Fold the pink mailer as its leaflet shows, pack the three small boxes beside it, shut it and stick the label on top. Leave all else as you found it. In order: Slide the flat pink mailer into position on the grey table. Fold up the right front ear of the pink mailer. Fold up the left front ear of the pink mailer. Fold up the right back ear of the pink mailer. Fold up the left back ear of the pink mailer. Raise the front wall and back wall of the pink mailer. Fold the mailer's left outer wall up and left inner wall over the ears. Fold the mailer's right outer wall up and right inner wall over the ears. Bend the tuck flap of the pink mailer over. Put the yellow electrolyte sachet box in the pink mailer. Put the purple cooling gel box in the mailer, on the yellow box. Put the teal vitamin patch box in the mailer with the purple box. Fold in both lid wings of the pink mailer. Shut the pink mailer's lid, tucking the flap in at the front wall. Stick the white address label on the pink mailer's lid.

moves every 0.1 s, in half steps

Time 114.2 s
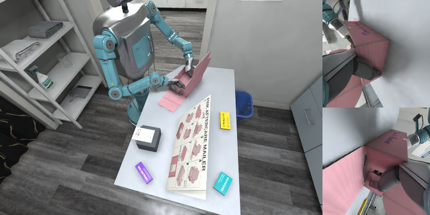C554 R524700428564550442563508577008t515530624i521555626m504551626e411684423 L554702470568567469556481581006t513457623i521436623m504437623e515676569

Rt500501501i500498500m501500500
Rt501511497i500494497m500498498
Rt502524492i499487494m501494496
Rt504533485i498481489m501490494
Rt504531485i498481490m501490495
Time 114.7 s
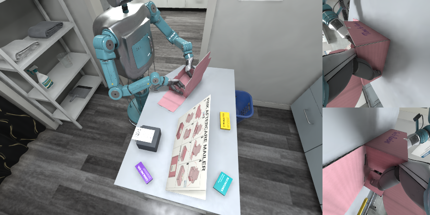C554 R524700427564550442563508577000t516537623i521550624m506548623e411684423 L554702470568567469556481581006t513457623i521436623m504436623e515676569

Rt504531485i498480489m500490495
hold
Rm498490494
hold
R503516497497500497500
R503520497500500500500
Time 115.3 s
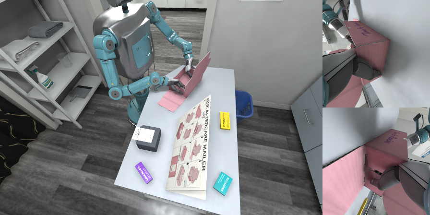C554 R524700428564550442563509577000t516537623i520550624m505547624e411684423 L554702470568567469556481581006t513457623i521436623m504436623e515676569

R501524499504500504500
R500528500504500507500
R500530500505498509500
R500530500507498510500
R499530499505500509500
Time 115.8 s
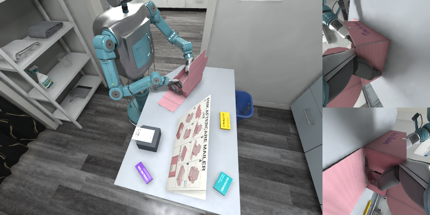C554 R523702428561556445563508578000t515537623i520550624m505547623e412683421 L554702470568567469556481581006t513457623i521436623m504436623e515676569

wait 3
Lt504482493i500504500m501501500
L500540503t504485494i500501500m501500500
Lt503487495i500500501m500499500
Lt503489496i500499500
L500542503t503490496i500499500m500499500
Lt503491497i500499500m500499501
Li500499500
Lt503491497i500499500
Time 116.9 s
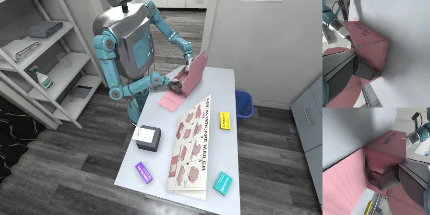C554 R523702428560558445563508577000t514537623i520550624m505547623e412683421 L554702470567567469556481581009t513458624i521433624m504434624e515676569

L503542503t503491497i500499500
hold
Lt503492497i500498500m500499500
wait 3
L501542504493506490500t502492498
L501542504492504489500
L501542504492504489500
L501542504492506489500
